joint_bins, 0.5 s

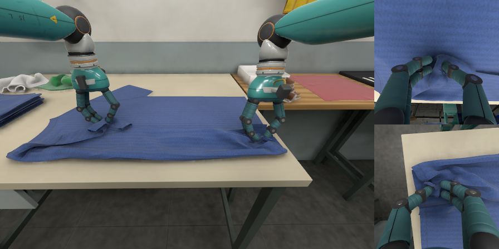R joints 77 34 -77 51 96 -90 -59, 508 -194 806, -32 0 -95, 0 100 0, 15, tips 0 -17 145, 12 15 146, -12 16 146. L joints 74 36 -66 44 -98 83 -68, 581 253 809, -9 -1 -100, 1 -100 1, 17, tips 0 18 145, 12 -16 146, -12 -16 146. Torso joints 486. Base. Head 0 35. Camera 196 0 1059, 81 0 -58, 0 -100 0

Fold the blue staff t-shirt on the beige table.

127 132 128 135 126 131 131 62 128 123 128 128 133 128 128 132 128 128 128 128 127 128 128 128 64 128 132 128 128 123 128 128 123 128 128 128 128 128 128 128
